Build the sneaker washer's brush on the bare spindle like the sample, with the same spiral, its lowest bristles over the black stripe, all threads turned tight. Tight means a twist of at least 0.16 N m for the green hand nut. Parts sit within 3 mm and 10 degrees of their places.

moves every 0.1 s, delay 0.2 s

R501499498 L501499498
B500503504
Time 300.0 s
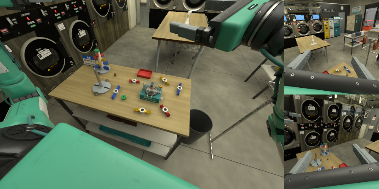C549 R525519327443508582578474557110e617585282 L436508353577507563561523424110e374594320

B501511515
B502522530
B503534545
B503543557
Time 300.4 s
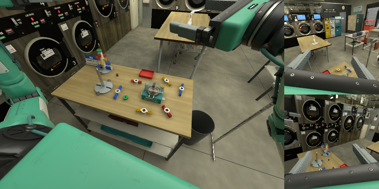C549 R525519327443507582578475557110e615584283 L436508353577508564560524424110e372594321

B503550566
B503554573
B503556576
B502555575
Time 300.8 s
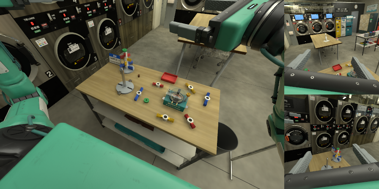C549 R525519327443508582578475557110e617584282 L436509353577508563561523424110e373594320

B502552570
B503547563
B503539552
B502529539
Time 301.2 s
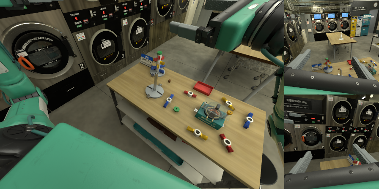C549 R525519327443508582578474557110e618584281 L436509353577507563561523424110e375594320

B501517524
hold
hold
hold
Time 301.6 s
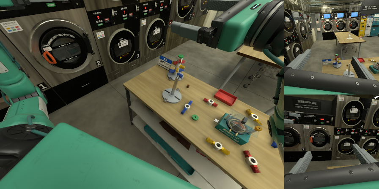C549 R526519326443508582578474557110e619585281 L437509352577507563560523424110e375593320

hold
hold
hold
hold
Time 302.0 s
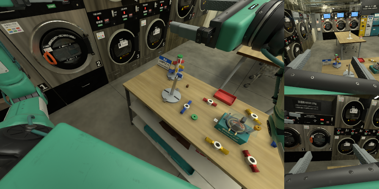C549 R525519327443508582578474557110e617584282 L436509353577507563561523424110e374594320

hold
hold
hold
R507504498499501500460
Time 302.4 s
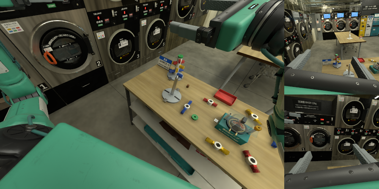C549 R525519327443508582578474557110e617585282 L436508353577508563561523424110e374594320

R516511497498503500460
R530522497497506499462
R542531499495509499500
R550538504494511499500
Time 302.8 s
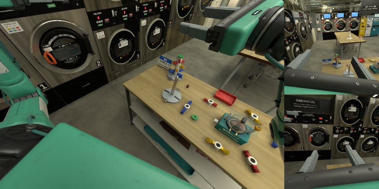C549 R531524326447510584581475554067e622588277 L436509353577507563560523424110e374594320

R553539510493511499500
R553539514493511499500
R554537516493511499500
R554536516494511500500
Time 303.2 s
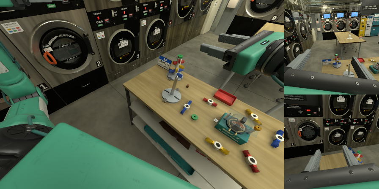C549 R552540331460519590588479543058e631599259 L436508353577507563560523424110e374594320

R555535515494511500500
R556535513494510500500
R557534512494510500500
R558534509494510501500
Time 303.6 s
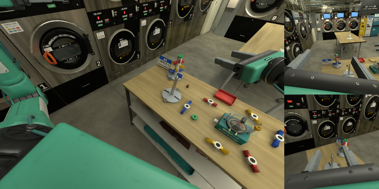C549 R575555337474527593593482531058e638606241 L436509353577507563560523424110e374594320

R558533506495510501500
R559533503495510501500
R559533500495510501500
R558534496494510501500
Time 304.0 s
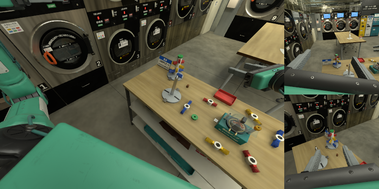C549 R599570341487535593597486519058e641608225 L436509353577507563560523424110e374594321

R557534493494511501500
R556534489494511502500e505496466
R555535485494511502500e505494465
R554535481495511502500e503493465
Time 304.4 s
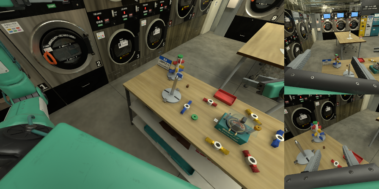C549 R623585339499542591599489506058e643608210 L436508353577507563560523424110e374594321

R552536478495511502500
R550537474494512502500
R547539471494512503500
R544539469494512503500
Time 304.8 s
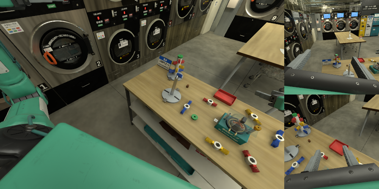C549 R645600330512550586599492491058e644605195 L436509353577507563560523424110e374594321

R543540467494513503500
R541541466494513504500
R539543465494513504500
R538544465494514504500
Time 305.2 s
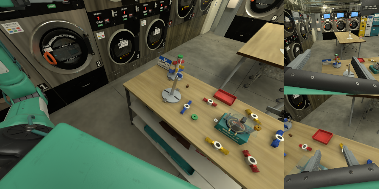C549 R663617317524557578596496474058e643602182 L436509353577507563560523424110e374594321

R538545467494514504500
R538543471494514505500e494507493
R536539476495513505500e496507499
R528529484496510503500
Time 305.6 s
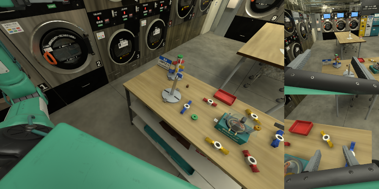C549 R679636303534565567590499456058e640604176 L436509353577508563560523424110e374594321

R518518491497506502500
R509507496
R502501498500501500500
hold
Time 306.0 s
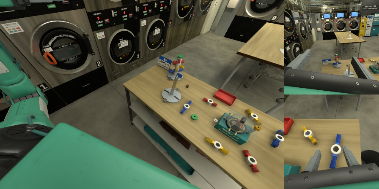C549 R688645299538570561585500447058e639606176 L436508353577508563560523424110e373594321

hold
R500499499
hold
hold
R499498498
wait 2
